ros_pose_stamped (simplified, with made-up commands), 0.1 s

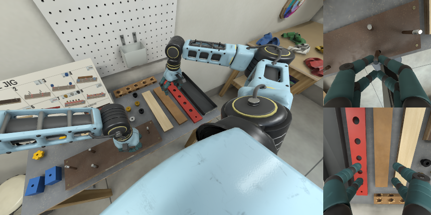R 412 -373 121, 0 0 -100, 16 99 0, 63, tips 19 -40 131, 19 40 131, -19 40 131, -19 -39 131. L 294 -47 92, 0 0 -100, -50 -87 0, 5, tips 19 9 131, 19 -13 131, -19 -5 130, -19 5 130. Base. Camera 108 -49 577, 43 -37 -82, -64 -76 0
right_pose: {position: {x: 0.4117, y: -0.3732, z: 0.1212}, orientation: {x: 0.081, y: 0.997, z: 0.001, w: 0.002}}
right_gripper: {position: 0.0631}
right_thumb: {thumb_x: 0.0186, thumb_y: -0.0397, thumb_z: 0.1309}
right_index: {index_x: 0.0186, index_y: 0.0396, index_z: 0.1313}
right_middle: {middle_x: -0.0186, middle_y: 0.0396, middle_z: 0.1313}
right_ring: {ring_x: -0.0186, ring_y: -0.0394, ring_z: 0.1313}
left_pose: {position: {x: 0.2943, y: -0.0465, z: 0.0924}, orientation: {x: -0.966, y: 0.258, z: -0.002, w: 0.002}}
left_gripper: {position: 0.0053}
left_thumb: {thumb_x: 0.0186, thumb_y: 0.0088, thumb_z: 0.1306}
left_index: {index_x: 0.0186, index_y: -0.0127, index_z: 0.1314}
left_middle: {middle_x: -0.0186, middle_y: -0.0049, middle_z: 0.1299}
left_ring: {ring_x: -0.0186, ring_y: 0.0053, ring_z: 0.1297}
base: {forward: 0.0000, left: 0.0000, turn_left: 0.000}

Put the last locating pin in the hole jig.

right_pose: {position: {x: 0.4121, y: -0.3727, z: 0.1212}, orientation: {x: 0.081, y: 0.997, z: 0.001, w: 0.002}}
right_gripper: {position: 0.0632}
right_thumb: {thumb_x: 0.0186, thumb_y: -0.0399, thumb_z: 0.1309}
right_index: {index_x: 0.0186, index_y: 0.0400, index_z: 0.1313}
right_middle: {middle_x: -0.0186, middle_y: 0.0400, middle_z: 0.1313}
right_ring: {ring_x: -0.0186, ring_y: -0.0398, ring_z: 0.1313}
left_pose: {position: {x: 0.2882, y: -0.0479, z: 0.0893}, orientation: {x: -0.966, y: 0.258, z: 0.001, w: 0.000}}
left_gripper: {position: 0.0000}
left_thumb: {thumb_x: 0.0186, thumb_y: -0.0079, thumb_z: 0.1219}
left_index: {index_x: 0.0186, index_y: 0.0147, index_z: 0.1165}
left_middle: {middle_x: -0.0186, middle_y: 0.0171, middle_z: 0.1165}
left_ring: {ring_x: -0.0186, ring_y: -0.0157, ring_z: 0.1165}
base: {forward: 0.0001, left: 0.0000, turn_left: 0.000}
